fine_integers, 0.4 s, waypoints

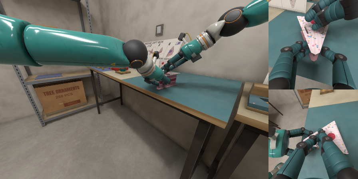R 576 -246 95, 54 55 -63, 57 -80 -20, 0, tips 0 16 141, 12 21 158, -12 20 157. L 569 -226 30, 54 -66 -53, -77 -63 0, 17, tips 0 20 145, 12 -17 147, -12 -11 146. Base. Head -12 22. Camera 190 -19 158, 91 -19 -37, -21 -98 0
57561,-24580,9473,-24210,-6594,-10283,0,0,1637,14093,1151,2085,15758,-1151,1968,15739,56865,-22643,3049,22014,-10417,12225,1656,0,1958,14508,1152,-1711,14652,-1151,-1104,14647,0,0,0,-2090,3827

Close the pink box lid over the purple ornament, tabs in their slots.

57386,-24804,9790,-24232,-6594,-10229,0,0,3374,12490,1151,1922,15770,-1152,1262,15634,56872,-22672,3083,21999,-10406,12217,191,0,1460,14348,1152,-1471,14536,-1151,-680,14454,11,3,0,-2079,3824
